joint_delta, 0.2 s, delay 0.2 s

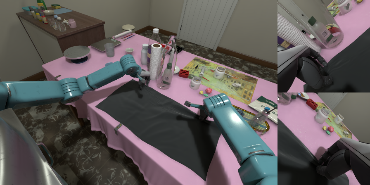R joints 97 34 -95 72 60 -50 48, 712 -218 14, 0 0 -100, 100 6 0, 0, tips 15 34 123, 21 47 123, 4 46 123. L joints 66 9 -37 74 14 -81 35, 697 126 15, 1 0 -100, -100 -5 -1, 19, tips 15 -26 124, 21 -70 125, 4 -50 125. Torso joints 168. Camera 226 -220 541, 55 45 -70, 64 -77 2

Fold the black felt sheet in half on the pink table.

R497500499497498504500501t502517495i499489496m501496499 L496500499499498502501481t502478494i500512497m500506497
